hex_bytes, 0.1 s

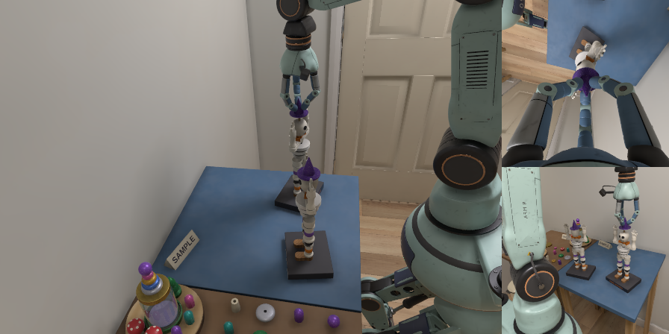R 91 429 855, 1 100 -1, -89 1 45, 12, tips 0 -12 146, 13 8 147, -13 7 146. Base. Camera 1549, -5 59 81, 100 8 0

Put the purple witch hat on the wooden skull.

7FD7FB8147F3806800FF9800800800800800800800800800800800800
